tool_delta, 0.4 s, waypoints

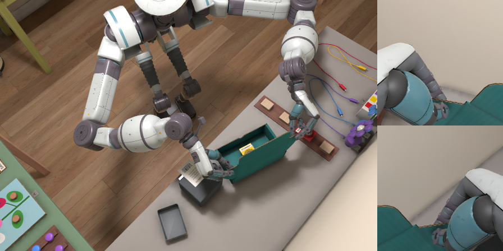R 80 1195 392, 81 58 -8, -10 -1 -100, 0, tips 21 47 152, 25 66 155, 9 54 86. L 343 1193 531, -40 59 -71, -87 -1 48, 0, tips 21 -48 152, 25 -67 154, 9 -53 89. Base. Camera 2274, -5 90 44, 100 6 0

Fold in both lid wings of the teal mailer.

R503470506465500525500t502510497i502488496m500500494 L503531507535500475500t501491497i502512496m500500494 B500500500
